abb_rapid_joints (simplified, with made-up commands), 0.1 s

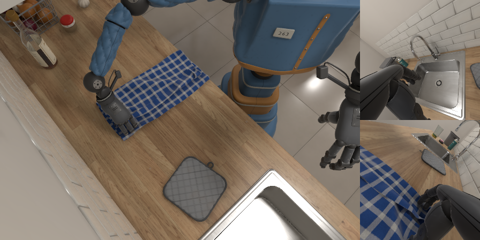R joints 79 81 -107 61 142 -55 -88, 400 -622 21, -5 -5 -100, 71 70 -7, 73, tips 17 -2 123, 27 88 125, 6 88 124, -16 88 121. L joints 103 5 -71 78 60 -98 65, 563 -28 365, 1 0 -100, -100 0 -1, 96, tips 17 13 122, 29 -105 124, 6 -107 125, -18 -107 121. Torso joints 448. Camera 784 -379 990, -38 -2 -92, -6 100 0
T_ROB_R: MoveAbsJ [79.1,81.1,-107.3,61.3,141.6,-55.2,-87.9], v10, fine, tool0;
T_ROB_R: g_MoveTo 73.5;
T_ROB_R: Set_thumb [16.8,-1.6,123.4];
T_ROB_R: Set_index [27.4,88.3,124.7];
T_ROB_R: Set_middle [5.6,88.4,124.3];
T_ROB_R: Set_ring [-16.3,87.8,121.2];
T_ROB_L: MoveAbsJ [102.6,5.3,-71.3,77.6,59.6,-97.8,65.5], v10, fine, tool0;
T_ROB_L: g_MoveTo 96.0;
T_ROB_L: Set_thumb [16.8,12.7,121.6];
T_ROB_L: Set_index [28.9,-104.9,123.9];
T_ROB_L: Set_middle [5.6,-107.0,124.9];
T_ROB_L: Set_ring [-18.0,-107.1,121.4];
Set_torso [447.9];

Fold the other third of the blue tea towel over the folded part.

T_ROB_R: MoveAbsJ [80.2,81.1,-107.5,62.1,138.6,-55.3,-85.4], v50, fine, tool0;
T_ROB_R: g_MoveTo 58.3;
T_ROB_R: Set_thumb [17.3,12.2,124.4];
T_ROB_R: Set_index [26.8,80.7,124.7];
T_ROB_R: Set_middle [5.6,84.3,124.3];
T_ROB_R: Set_ring [-15.8,82.3,121.2];
T_ROB_L: MoveAbsJ [102.6,5.3,-71.3,77.7,59.6,-97.8,65.5], v20, fine, tool0;
T_ROB_L: Set_thumb [16.7,12.7,121.6];
T_ROB_L: Set_index [29.0,-106.6,123.6];
T_ROB_L: Set_middle [5.6,-106.6,124.8];
T_ROB_L: Set_ring [-18.3,-106.5,121.5];
